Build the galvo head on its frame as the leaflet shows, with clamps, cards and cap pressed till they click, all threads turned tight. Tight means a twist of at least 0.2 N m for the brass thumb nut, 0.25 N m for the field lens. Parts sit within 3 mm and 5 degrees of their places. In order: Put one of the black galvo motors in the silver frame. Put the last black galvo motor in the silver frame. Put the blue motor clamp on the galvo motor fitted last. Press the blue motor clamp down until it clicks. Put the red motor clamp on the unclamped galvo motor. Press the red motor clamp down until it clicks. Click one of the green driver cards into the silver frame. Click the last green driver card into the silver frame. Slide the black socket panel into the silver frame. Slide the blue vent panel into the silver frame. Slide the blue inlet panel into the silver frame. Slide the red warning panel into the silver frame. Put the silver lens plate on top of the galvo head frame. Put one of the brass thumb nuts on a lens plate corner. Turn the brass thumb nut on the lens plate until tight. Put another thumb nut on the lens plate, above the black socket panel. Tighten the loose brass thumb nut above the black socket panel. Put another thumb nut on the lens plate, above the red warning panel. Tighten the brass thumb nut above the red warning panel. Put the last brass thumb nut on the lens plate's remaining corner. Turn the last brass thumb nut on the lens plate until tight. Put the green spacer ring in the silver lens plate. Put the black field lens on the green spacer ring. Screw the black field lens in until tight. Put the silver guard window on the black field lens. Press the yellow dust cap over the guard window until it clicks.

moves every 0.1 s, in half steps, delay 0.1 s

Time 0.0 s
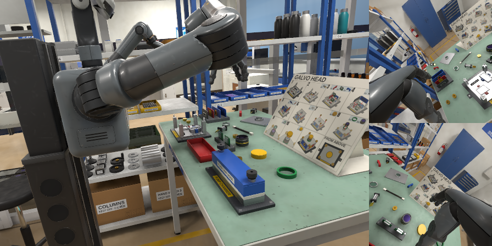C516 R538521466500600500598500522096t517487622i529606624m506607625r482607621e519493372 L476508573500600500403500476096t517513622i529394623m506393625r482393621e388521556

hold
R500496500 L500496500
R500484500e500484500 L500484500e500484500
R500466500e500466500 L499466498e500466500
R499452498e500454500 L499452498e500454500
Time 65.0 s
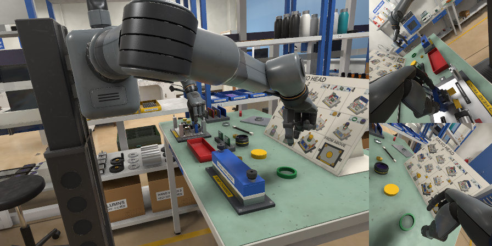C516 R575559403500600500577500564023t517519624i526573625m506544575r487540567e492494328 L509573521500600501463499593019t517480624i525432624m506456575r487460567e425495573

L499530504t499496499
Li500496501
Lt499495499i500495501
L497522505t499501500i501488501
L497510505t499502500i501486501
L499498503t499504500i501486501
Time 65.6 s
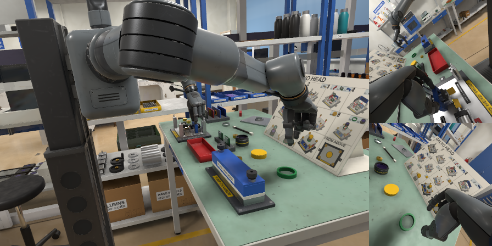C516 R575559403500600500577500564023t517519624i526573625m506544575r487540567e492494328 L509573521500600501463499593019t517479623i526431624m506456575r487460567e425495573

L500488500i501487501
L499478498i500495500
L497472499i500504500
L498478501i499506500
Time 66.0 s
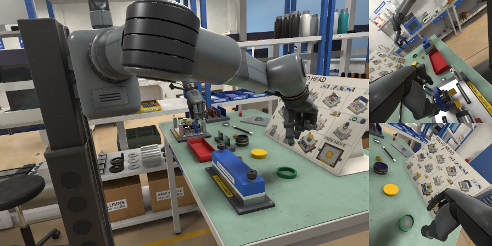C516 R575560403500600500577500564023t517519624i526573625m506544575r487540567e491494328 L509570521500600501463499593029t516483623i527417625m506456575r487460567e424493573

L500490500t501501500
Li500503500
hold
hold
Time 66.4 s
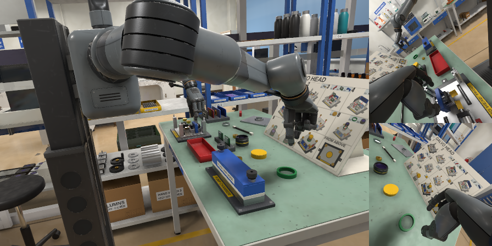C516 R575560403500600500577500564023t517519624i526573625m506544575r487540567e491494328 L509568521500600501463499593027t517484623i526423625m506456575r487460567e424491573

L505470503501496502500t500506501i501494500
L511444507501490502500t500512501i501488500
L526452517500476500500t500512500i501488500
L544476526500460500500
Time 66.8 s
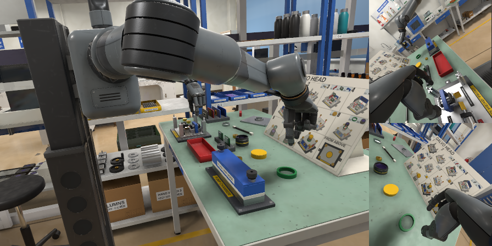C516 R575560403500600500577500564023t517519624i526573625m506544575r487540567e491494328 L510561522499600501458499591039t517491624i527415625m506456575r487460567e423487572

L557494535500448500500
L562504539500442500500
L562508539500442500500
L564506537500442500500
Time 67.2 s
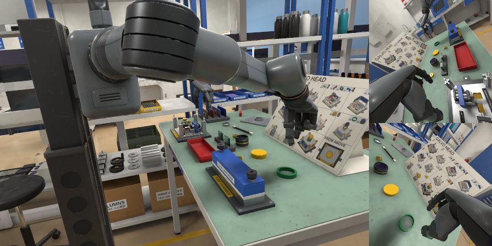C516 R575560404500600500577500564023t517519624i526573625m506544575r487540567e492494328 L522559530499600501427499568046t517496623i527411625m506456575r487460567e424487573

L563506535500442500500
L564508539501440497500
L564510539501442497500
L564508539500442500500
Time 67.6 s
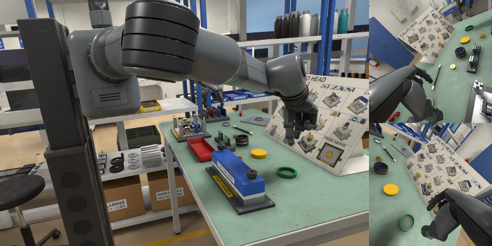C516 R575560403500600500577500564023t517519624i526573625m506544575r487540567e492494328 L536561538499600500405499531046t517496623i527411625m506456575r487460567e428495573

L564506539500440500500
L564508537502440499500
L564508537502440499500
L564508539502440499500e563546480
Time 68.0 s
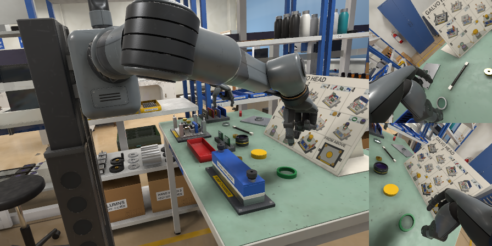C516 R575560403500600500577500564023t517519624i526573625m506544575r487540567e492494328 L549562546499600499401499487046t517496623i527411625m506456575r487460567e437508572

L564510539502442499500
L564508539502442499500
L564508539503442501500
L564508539503442501500
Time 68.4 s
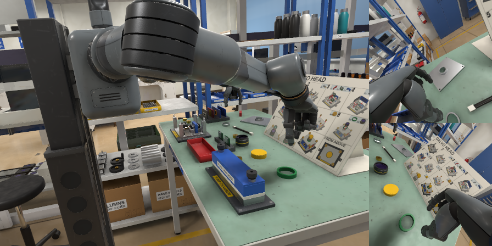C516 R575560403500600500577500564023t517519624i526573625m506544575r487540567e492494328 L563564555500600498416499447046t517496623i527411625m506456575r487460567e451517567

L564508539502440499500
L564510537502440499500
L564510537503442501500
L561508535503444501500
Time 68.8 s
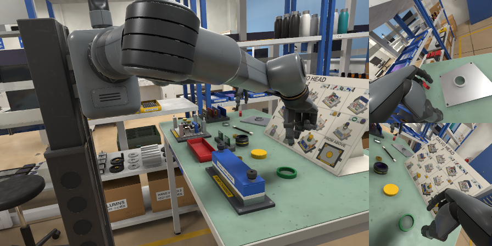C516 R575560403500600500577500564023t517519624i526573625m506544575r487540567e492494328 L576565563500600498446499416046t517496623i527411625m506456575r487460567e469521557

L548504527503456501500
L530504516502472499500
L513502509502486499500
L503500503
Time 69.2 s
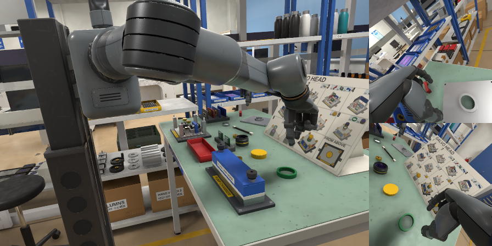C516 R576560403500600500577500564023t517519624i526573625m506544575r487540567e491494328 L585566568500600499472499404046t517496623i527411625m506456575r487460567e486519544

hold
hold
B501500501
B508500511
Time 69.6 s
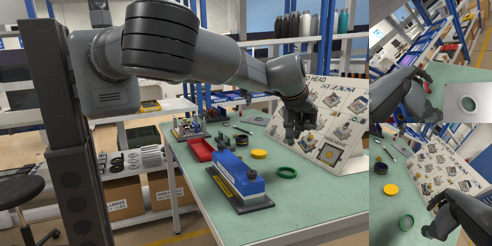C516 R575560404500600500577500564023t517519624i526573625m506544575r487540567e492494328 L585566569500600499473499404046t517496623i527411625m506456575r487460567e487519543

B521501528
R504502505 L502504506 B532501543
L505512511 B535501543
R507504508 B527501531
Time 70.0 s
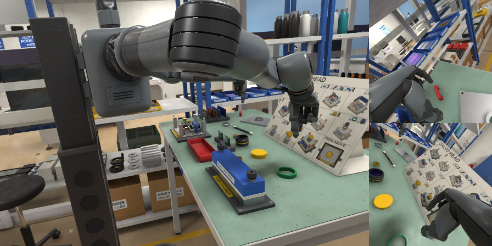C516 R587559421500600500570500571023t517519624i526573625m506544575r487540567e508494336 L581566587500600500482500402046t517496623i527411625m506456575r487460567e485519550

B514500515
R488492489 L492486488
L485482486
R484494488
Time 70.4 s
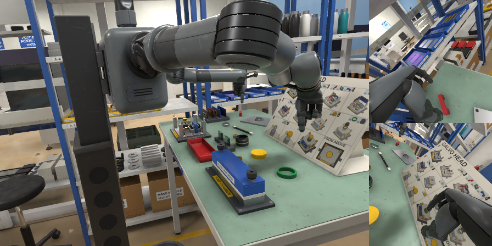C516 R596560431499600499567501574023t517519624i526573625m506544575r487540567e521494343 L583568596499600499486499401046t517496623i527411625m506456575r487460567e486519556

hold
hold
hold
hold
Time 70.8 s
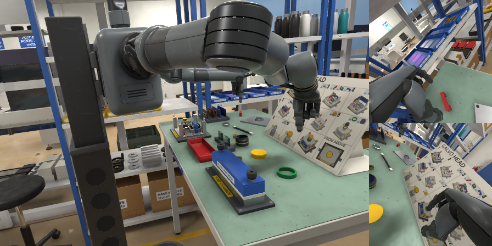C516 R594560430500600500567500574023t517519624i526573625m506544575r487540567e520494343 L581567595500600499486499401046t517496623i527411625m506456575r487460567e486519555

hold
hold
L498510501
L503526501
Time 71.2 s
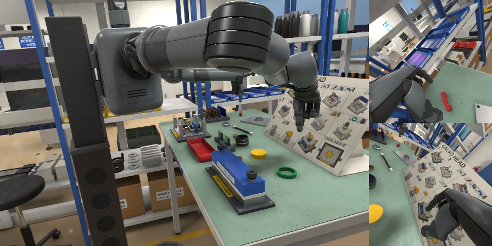C516 R593559429500600500567500574023t517519624i526573625m506544575r487540567e521494343 L580566594500600500486500401046t517496623i527411625m506456575r487460567e486519555

L502544499
L499552496
L495538497
hold
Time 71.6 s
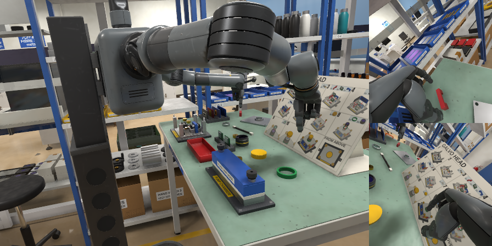C516 R593560430500600500567500574023t517519624i526573625m506544575r487540567e521494343 L580575594500600499486499401046t517496623i527411625m506456575r487460567e486521553

hold
hold
hold
L497516505502498499500
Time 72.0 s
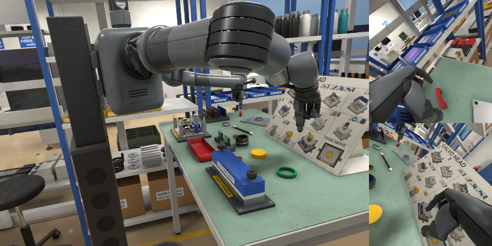C516 R593560430500600500567500574023t517519624i526573625m506544575r487540567e521494343 L580576594500600500486500401046t517496623i527411625m506456575r487460567e486522553

L496534508502496499500
L498544507503496501500
L501540504
L500530500
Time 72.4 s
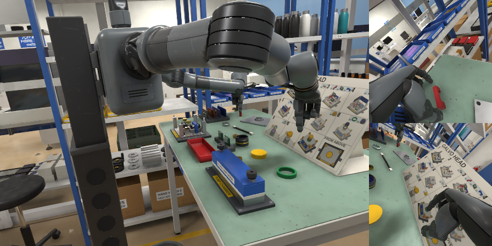C516 R593560430500600500567500574023t517519624i526573625m506544575r487540567e521494343 L579583596499600501489501401046t517496623i527411625m506456575r487460567e488524550

L499518498
L498510501
hold
L500500500
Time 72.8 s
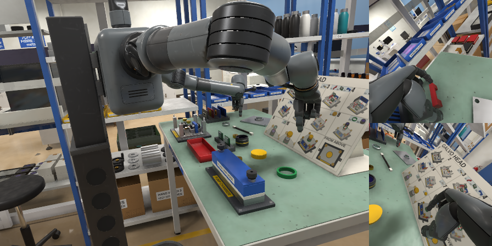C516 R593560430500600500567500574023t517519624i526573625m506544575r487540567e521494343 L579587596499600501489501401046t517496623i527411625m506456575r487460567e489525548

hold
Lt500495500i500502500
Lt500493500i500504500
Li500504500
Lt500496500i500504500
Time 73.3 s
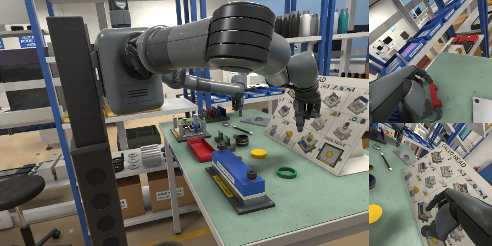C516 R593560430500600500567500574023t517519624i526573625m506544575r487540567e521494343 L579586596500600501489501401040t517492623i527413625m506456575r487460567e489525548

Lt500496500i500504500
Li500505500
Li500505500
Lt500498500i500505500
Lt501484499i499517498m500500497r500500497
Lt502471495i498528494
Lt503466493i498531492m500500497r500500497
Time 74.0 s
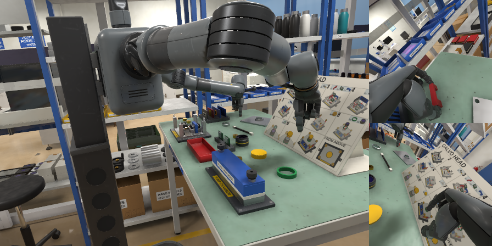C516 R593560430500600500567500574023t517519624i526573625m506544575r487540567e521494343 L579586596500600501489501401034t517488624i527420625m506456574r487460566e489525548

Lt504464491i497534490m500500497r500500497
Lt506465491m500500497r500500497
Lm500500497r500500497
Lm500500497r500500497
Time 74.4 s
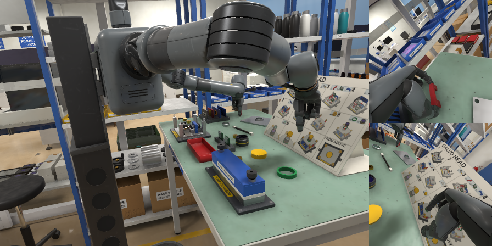C516 R593560430500600500567500574023t517519624i526573625m506544575r487540567e521494343 L579586596500600501489501401031t513486623i527420625m506456570r487460562e489525548

L500496500
L500480500t508466491m500500497r500499497
L498460501
L489440497499504498500t508466491i497535489m500500497r500499498
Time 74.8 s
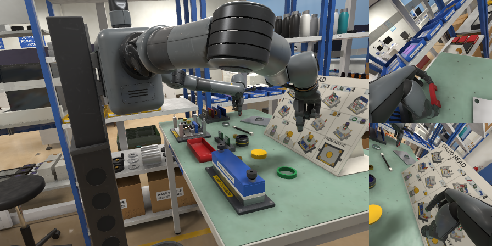C516 R593560430500600500567500574023t517519624i526573625m506544575r487540567e521494343 L580585596500600501489501401031t514485623i527420625m506456567r487459559e488525549

L476430491499510498500e452488555
L455442483500518500500
L437460473498524501500m500499499r500499499
L440478475498524501500
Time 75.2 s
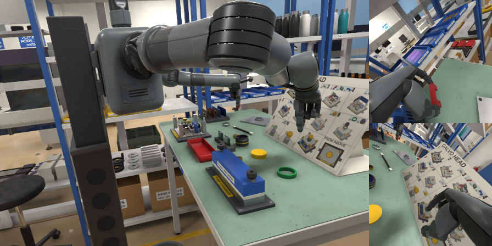C516 R594560429500600500567500574023t517519624i526573625m506544575r487540567e521494343 L575572593501600501481502402031t515486623i527420625m506456564r487458557e478523559

L454488481501518502500
L476496489501510502500
L492500496
hold
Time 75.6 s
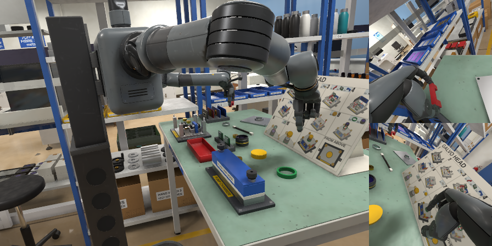C516 R593560430500600500567500574023t517519624i526573625m506544575r487540567e521494343 L565569590501600502469502405032t515486623i527420625m506455563r486457556e465524566

L500502500498500501500
Lt508465491
L500498500
R500494500 L500492500
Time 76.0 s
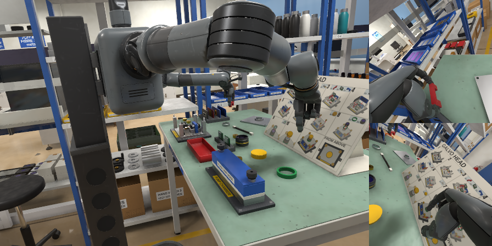C516 R593560430500600500567500574023t517519624i526573625m506544575r487540567e521494343 L565569589500600501469501405032t515486623i527420625m506455563r486457556e465524566

R500484500e500486500 L500484500e501480502
R500472500e500472500 L500472500e501466502
R500462500e500460500 L500460500e500458500
R498452501e500454500 L497452499e500456500
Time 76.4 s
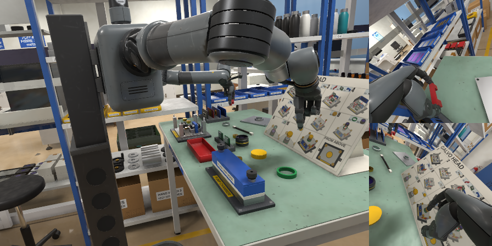C516 R594557430500600500567500574023t517519624i526573625m506544575r487540567e521491343 L565567589500600501469501405032t517486624i527420625m506455563r486457556e465521566

R500444500e500448500 L500444500e501452502
R499448498e500452500 L500448500e501454502
R500454500e500456500 L500454500e500456500
R500458500e500458500 L500458500e500458500
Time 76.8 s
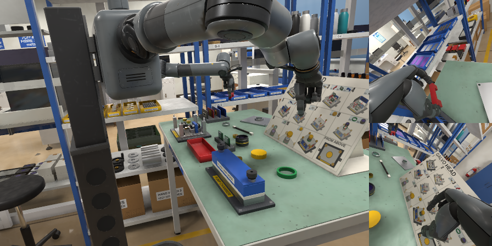C516 R593545430500600500567500574023t517519624i526573625m506544575r487540567e521481343 L565555589500600501469501405032t517486624i527420625m506455563r486457556e465511566

R500460500e500460500 L500460500e500460500
R500460500e500460500 L498460501e500460500
R500456500e500458500 L498458501e500458500
R500456500e500458500 L500456500e500456500
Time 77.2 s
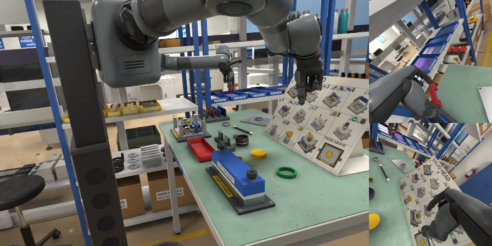C516 R593537430500600500567500574023t517519624i526573625m506544575r487540567e521472343 L565546589500600501469501405032t517486624i527420625m506455563r486457556e465502566

R498458501e500458500 L500456500e500458500
R500458500e500458500 L500458500e500458500
R500460500e500460500 L499460498e500458500
R500458500e500458500 L500458500e500458500
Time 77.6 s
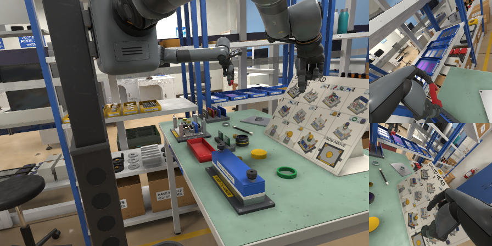C516 R593527430500600500567500574023t517519624i526573625m506544575r487540567e521463343 L565536589500600501469501405032t517486624i527420625m506455563r486457556e465493566

R500458500e500458500 L500458500e500458500
R500460500e500460500 L498460501e500460500
R500462500e500460500 L500462500e500460500
R499464498e500462500 L500464500e500462500
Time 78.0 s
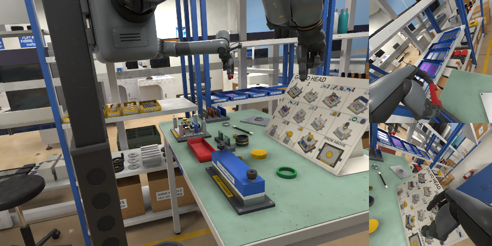C516 R594518430500600500567500574023t517519624i526573625m506544575r487540567e521454343 L565528589500600501469501405032t517486624i527420625m506455563r486457556e465484567

R499470498e500468500 L500470500e499466498
R500482500e500478500 L499480498e499474498
hold
L500500500
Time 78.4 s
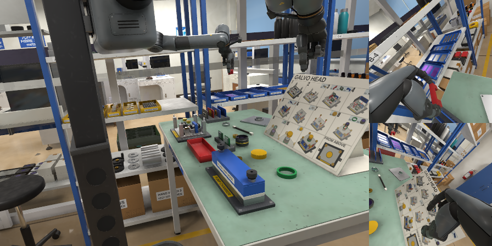C516 R594512430500600500567500574023t517519624i526573625m506544575r487540567e521447343 L565521589500600501469501405032t517486624i527420625m506455563r486457556e465476566

hold
hold
hold
B499500499
